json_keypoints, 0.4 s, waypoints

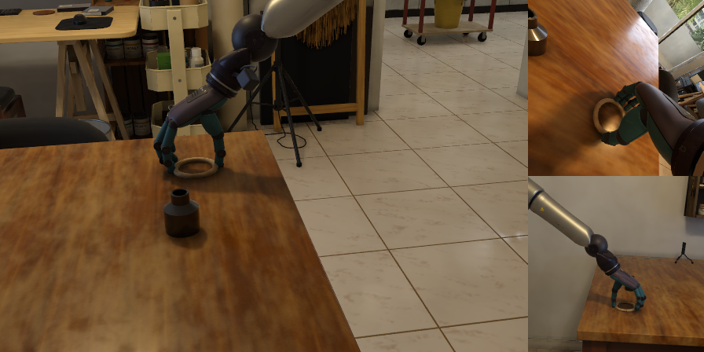R 690 278 814, 2 -1 -100, 68 73 1, 67, tips 15 2 124, 21 84 125, 4 85 125, -12 78 122, -27 80 109. Camera 31 962 1227, 54 -73 -42, -81 -59 -2
{"arm": {"points": [687.5, 279.1, 934.2, 660.5, 246.5, 813.7, 720.2, 310.1, 814.7], "thumb": [14.8, 2.5, 124.4], "index": [21.1, 84.3, 125.5], "middle": [3.8, 85.0, 125.4], "ring": [-12.3, 78.4, 122.0], "little": [-27.3, 80.0, 109.3]}}

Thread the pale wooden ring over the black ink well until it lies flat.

{"arm": {"points": [686.4, 277.8, 934.1, 664.1, 250.3, 813.9, 713.6, 303.2, 814.5], "thumb": [15.0, 7.1, 125.0], "index": [21.1, 81.3, 125.5], "middle": [3.9, 82.8, 125.4], "ring": [-12.3, 78.2, 122.0], "little": [-27.3, 79.9, 109.4]}}
